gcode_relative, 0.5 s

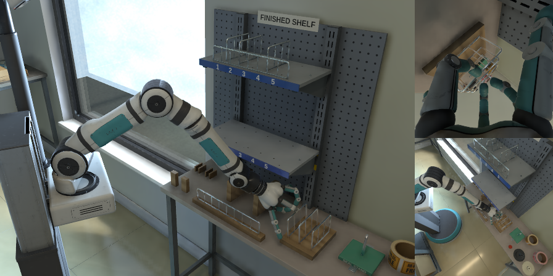R 783 -268 113, 75 -35 -56, 27 -61 74, 24, tips 0 -20 132, 110 -36 132, 12 16 133, -12 16 133, -112 -37 129. Base. Camera 54 -1169 988, 35 82 -46, 92 -39 0

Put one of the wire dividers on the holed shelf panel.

G91 G1 X18.3 Y-4.2 Z-15.9 A0.0 B0.0 C0.0 S22.2
M100 (thumb) 0.0 2.3 0.6
M100 (middle) -0.5 -1.7 -0.2
M100 (ring) 1.2 -1.2 -0.1
